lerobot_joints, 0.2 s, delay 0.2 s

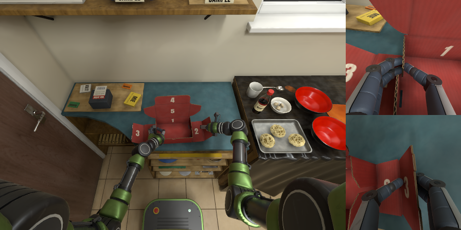R joints 15 4 80 60 -80 55, 566 -204 38, 48 23 -85, 6 -97 -23, 4, tips 0 -9 142, 12 13 145, -12 11 144. L joints -14 -10 87 56 -28 47, 555 98 38, 82 9 -56, 8 -100 -4, 0, tips 0 6 143, 12 -8 145, -12 -7 146. Torso joints 773. Base. Head 0 57. Camera 95 -2 906, 54 0 -84, 0 -100 0
{"right_j1.pos": 14.7, "right_j2.pos": 3.7, "right_j3.pos": 80.1, "right_j4.pos": 60.3, "right_j5.pos": -80.1, "right_j6.pos": 54.7, "right_grip.pos": 3, "right_thumb_x.pos": 0.0, "right_thumb_y.pos": -9.1, "right_thumb_z.pos": 141.6, "right_index_x.pos": 11.5, "right_index_y.pos": 12.8, "right_index_z.pos": 144.6, "right_middle_x.pos": -11.5, "right_middle_y.pos": 10.8, "right_middle_z.pos": 143.9, "left_j1.pos": -13.8, "left_j2.pos": -9.9, "left_j3.pos": 86.7, "left_j4.pos": 56.2, "left_j5.pos": -28.3, "left_j6.pos": 46.6, "left_grip.pos": 0, "left_thumb_x.pos": 0.0, "left_thumb_y.pos": 6.3, "left_thumb_z.pos": 143.0, "left_index_x.pos": 11.5, "left_index_y.pos": -7.8, "left_index_z.pos": 145.3, "left_middle_x.pos": -11.5, "left_middle_y.pos": -7.1, "left_middle_z.pos": 146.0, "t1.pos": 773.4, "forward.pos": 0.0, "left.pos": 0.0, "turn_left.pos": 0.0, "pan.pos": -0.1, "tilt.pos": 57.3}

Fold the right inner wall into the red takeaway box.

{"right_j1.pos": 13.7, "right_j2.pos": 3.5, "right_j3.pos": 80.7, "right_j4.pos": 59.1, "right_j5.pos": -79.2, "right_j6.pos": 55.2, "right_grip.pos": 8, "right_thumb_x.pos": 0.0, "right_thumb_y.pos": -11.0, "right_thumb_z.pos": 143.5, "right_index_x.pos": 11.5, "right_index_y.pos": 12.6, "right_index_z.pos": 145.5, "right_middle_x.pos": -11.5, "right_middle_y.pos": 11.1, "right_middle_z.pos": 145.0, "left_j1.pos": -13.8, "left_j2.pos": -9.1, "left_j3.pos": 83.4, "left_j4.pos": 62.5, "left_j5.pos": -26.6, "left_j6.pos": 38.6, "left_grip.pos": 0, "left_thumb_x.pos": 0.0, "left_thumb_y.pos": -14.5, "left_thumb_z.pos": 131.2, "left_index_x.pos": 11.5, "left_index_y.pos": 11.3, "left_index_z.pos": 137.0, "left_middle_x.pos": -11.5, "left_middle_y.pos": 10.8, "left_middle_z.pos": 136.7, "t1.pos": 772.2, "forward.pos": 0.1, "left.pos": -0.1, "turn_left.pos": 0.0, "pan.pos": -0.1, "tilt.pos": 57.3}
